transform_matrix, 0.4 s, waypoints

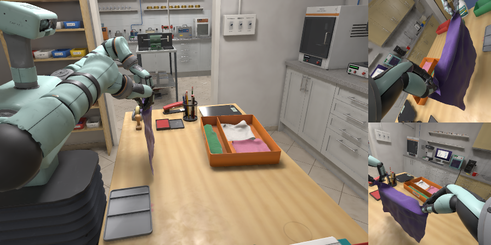R 389 -86 1193, -4 56 -82, 98 17 7, 0, tips 14 35 106, 18 46 106, 4 42 107. L 390 140 1163, 7 0 -100, -87 50 -6, 0, tips 13 -35 103, 17 -46 104, 4 -44 105. Base. Camera 432 -791 1448, 11 90 -41, 99 -13 -3
right matrix: -0.180 0.983 -0.045 0.389 0.807 0.174 0.564 -0.086 0.562 0.066 -0.825 1.193; gripper: 0.000; thumb: 0.014 0.035 0.106; index: 0.018 0.046 0.106; middle: 0.004 0.042 0.107
left matrix: -0.495 -0.866 0.069 0.390 -0.868 0.496 0.001 0.140 -0.035 -0.060 -0.998 1.163; gripper: 0.000; thumb: 0.013 -0.035 0.103; index: 0.017 -0.046 0.104; middle: 0.004 -0.044 0.105
base: 0.000 0.000 0.000

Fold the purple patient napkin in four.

right matrix: -0.180 0.983 -0.045 0.390 0.807 0.174 0.564 -0.086 0.562 0.065 -0.825 1.193; thumb: 0.014 0.053 0.099; index: 0.017 0.035 0.102; middle: 0.004 0.035 0.104
left thumb: 0.014 -0.042 0.100; index: 0.017 -0.042 0.103; middle: 0.004 -0.042 0.104
